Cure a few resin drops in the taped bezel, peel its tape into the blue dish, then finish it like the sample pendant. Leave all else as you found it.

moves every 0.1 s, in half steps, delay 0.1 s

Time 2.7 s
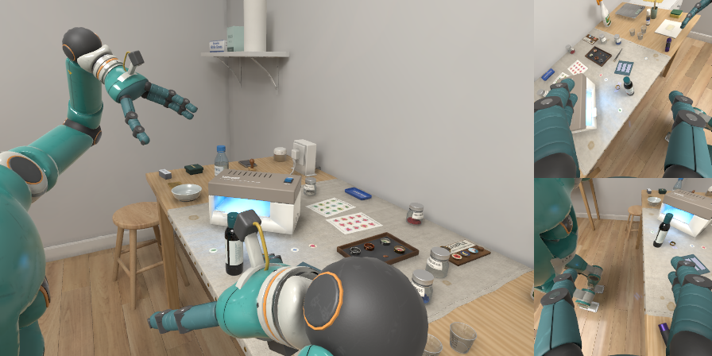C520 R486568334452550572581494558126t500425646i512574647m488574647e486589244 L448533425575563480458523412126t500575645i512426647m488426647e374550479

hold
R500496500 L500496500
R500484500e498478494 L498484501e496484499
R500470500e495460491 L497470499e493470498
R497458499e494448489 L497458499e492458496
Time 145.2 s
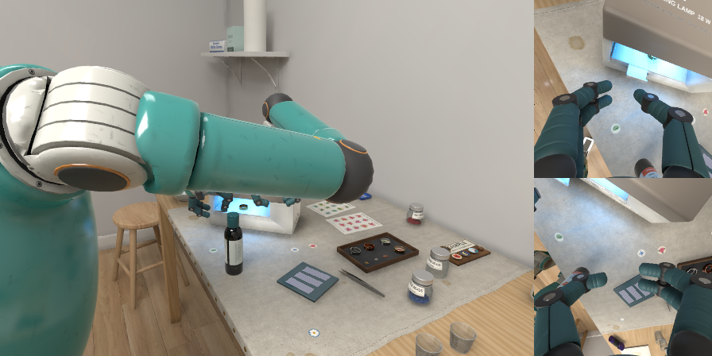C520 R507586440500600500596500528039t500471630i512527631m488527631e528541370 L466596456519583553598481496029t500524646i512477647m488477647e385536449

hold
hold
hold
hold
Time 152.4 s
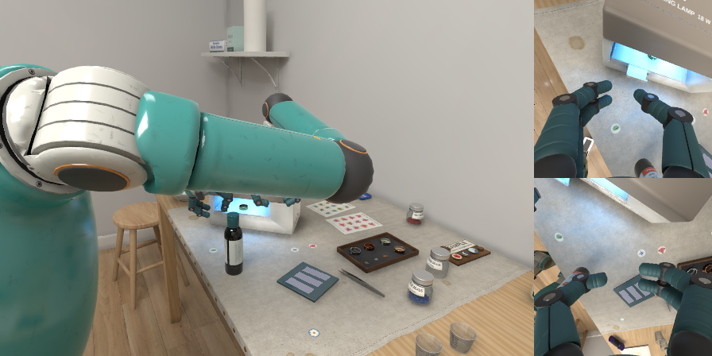C520 R507586440500600500596500528039t500471630i512527631m488527631e528541370 L466596456519583553598481496029t500524646i512477647m488477647e385536449

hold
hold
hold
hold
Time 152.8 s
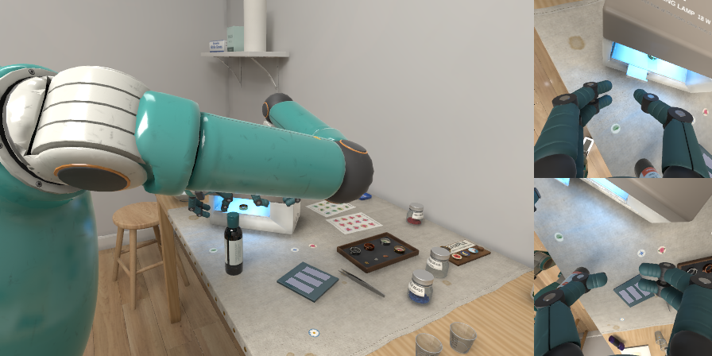C520 R507586440500600500596500528039t500471630i512527631m488527631e528541370 L466596456519583553598481496029t500524646i512477647m488477647e385536449

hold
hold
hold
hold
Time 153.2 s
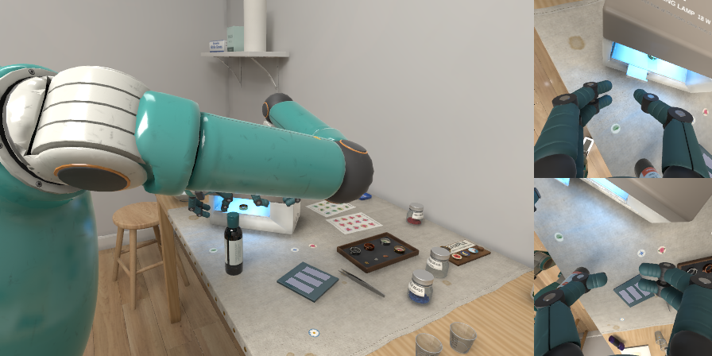C520 R507586440500600500596500528039t500471630i512527631m488527631e528541370 L466596456519583553598481496029t500524646i512477647m488477647e385536449

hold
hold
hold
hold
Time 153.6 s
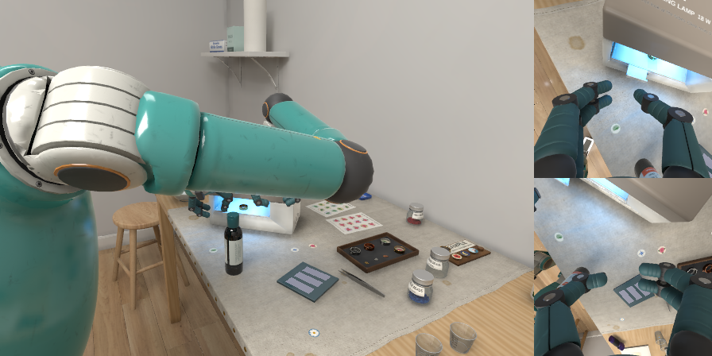C520 R507586440500600500596500528039t500471630i512527631m488527631e528541370 L466596456519583553598481496029t500524646i512477647m488477647e385536449

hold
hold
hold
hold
